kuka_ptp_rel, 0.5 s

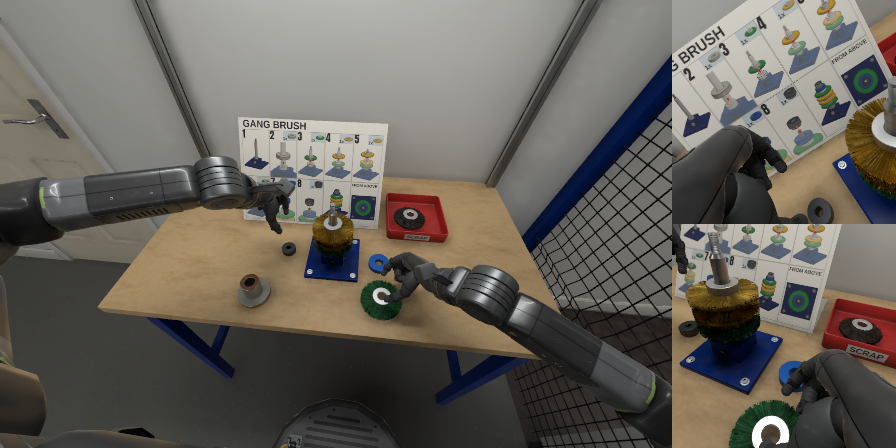R joints 30 47 -51 126 -144 56 -110, 387 -68 59, -6 54 -84, 99 11 0, 33, tips 16 13 124, 15 80 125, 6 44 74, -10 41 66, -21 39 60. L joints 90 57 -97 116 53 -60 72, 490 197 134, 2 -14 -99, -100 1 -3, 30, tips 15 -15 124, 15 -78 125, 7 -44 74, -10 -40 66, -21 -39 59. Torso joints 334. Base. Head 7 46. Camera 78 10 576, 68 9 -73, 13 -99 0

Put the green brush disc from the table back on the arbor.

R: PTP_REL {A1 -0.62, A2 0.19, A3 -0.35, A4 1.54, A5 -1.06, A6 0.60, A7 0.56}
R: GRIP(33.7)
L: PTP_REL {A1 -5.45, A2 -4.52, A3 -5.69, A4 -4.96, A5 -8.23, A6 4.00, A7 -3.91}
L: GRIP(30.5)
